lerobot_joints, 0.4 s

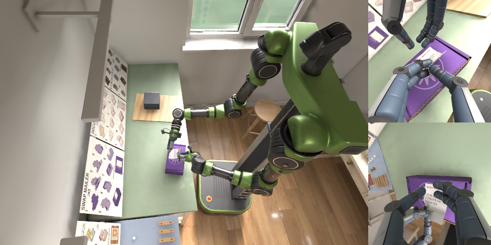R joints -2 3 79 73 -77 76, 513 -33 110, 19 51 -84, 0 -85 -52, 14, tips 0 -16 145, 12 15 147, -12 15 147. L joints -19 -14 97 44 -68 23, 444 -4 99, 67 -40 -63, -70 -62 -35, 0, tips 0 5 144, 12 -3 146, -12 -6 145. Torso joints 777. Base. Camera 488 546 1387, -4 -53 -85, -100 -2 6
{"right_j1.pos": -2.1, "right_j2.pos": 2.6, "right_j3.pos": 79.5, "right_j4.pos": 73.4, "right_j5.pos": -77.0, "right_j6.pos": 75.8, "right_grip.pos": 11, "right_thumb_x.pos": 0.0, "right_thumb_y.pos": -16.2, "right_thumb_z.pos": 145.2, "right_index_x.pos": 11.5, "right_index_y.pos": 15.1, "right_index_z.pos": 146.9, "right_middle_x.pos": -11.5, "right_middle_y.pos": 15.2, "right_middle_z.pos": 147.1, "left_j1.pos": -19.1, "left_j2.pos": -14.2, "left_j3.pos": 96.9, "left_j4.pos": 44.3, "left_j5.pos": -68.0, "left_j6.pos": 23.4, "left_grip.pos": 0, "left_thumb_x.pos": 0.0, "left_thumb_y.pos": 5.0, "left_thumb_z.pos": 144.3, "left_index_x.pos": 11.5, "left_index_y.pos": -3.3, "left_index_z.pos": 145.5, "left_middle_x.pos": -11.5, "left_middle_y.pos": -5.9, "left_middle_z.pos": 145.4, "t1.pos": 776.8, "forward.pos": 0.0, "left.pos": 0.0, "turn_left.pos": 0.0}

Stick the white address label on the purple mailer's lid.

{"right_j1.pos": -3.0, "right_j2.pos": 2.9, "right_j3.pos": 77.9, "right_j4.pos": 73.9, "right_j5.pos": -75.7, "right_j6.pos": 74.8, "right_grip.pos": 11, "right_thumb_x.pos": 0.0, "right_thumb_y.pos": -16.1, "right_thumb_z.pos": 145.2, "right_index_x.pos": 11.5, "right_index_y.pos": 15.4, "right_index_z.pos": 147.1, "right_middle_x.pos": -11.5, "right_middle_y.pos": 15.8, "right_middle_z.pos": 147.1, "left_j1.pos": -19.0, "left_j2.pos": -13.7, "left_j3.pos": 96.3, "left_j4.pos": 44.2, "left_j5.pos": -68.9, "left_j6.pos": 24.0, "left_grip.pos": 0, "left_thumb_x.pos": 0.0, "left_thumb_y.pos": -1.9, "left_thumb_z.pos": 141.3, "left_index_x.pos": 11.5, "left_index_y.pos": 2.8, "left_index_z.pos": 142.9, "left_middle_x.pos": -11.5, "left_middle_y.pos": -1.1, "left_middle_z.pos": 143.5, "t1.pos": 776.8, "forward.pos": 0.0, "left.pos": 0.1, "turn_left.pos": 0.0}
